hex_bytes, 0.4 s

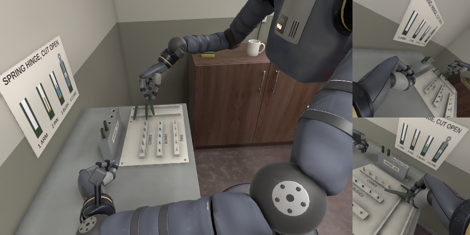R -117 422 736, -9 94 -34, -95 -18 -24, 0, tips 15 37 125, 16 58 126, 7 44 69, -10 41 61, -21 40 55. L -184 433 397, 31 34 89, 94 0 -33, 0, tips 14 -41 124, 21 -51 125, 4 -49 125, -12 -51 122, -28 -53 110. Base. Camera 499, -2 58 81, 100 3 0

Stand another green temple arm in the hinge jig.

9DB9CA6EC6E14E33B4FFF8158057F9800800800800800800800800800800800800800800800800800800FFF800800800800800800800800800800800800800800800800800800
